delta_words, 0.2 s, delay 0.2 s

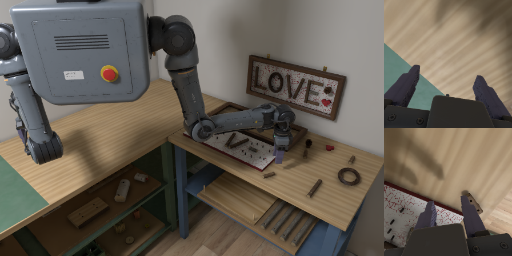R 356 804 1066, 0 100 1, -8 1 -100, 44. L -701 740 1130, 0 100 0, 100 0 -7, 94. Base. Camera 869, -1 52 85, 100 2 0

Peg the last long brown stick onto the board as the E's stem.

R right 33 near 46 ccw 17 B500500500
